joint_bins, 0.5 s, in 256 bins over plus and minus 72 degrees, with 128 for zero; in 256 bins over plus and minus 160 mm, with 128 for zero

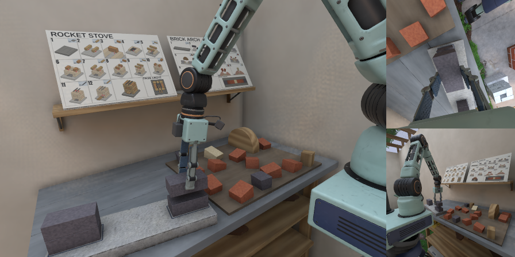R joints -38 25 -9 117 20 32 116, 407 259 919, 4 16 -99, -98 20 -1, 55. Torso joints 367. Base. Camera -68 524 1222, 81 -51 -27, -54 -84 -5

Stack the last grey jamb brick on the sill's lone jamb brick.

130 133 130 129 131 122 125 86 128 128 128 128
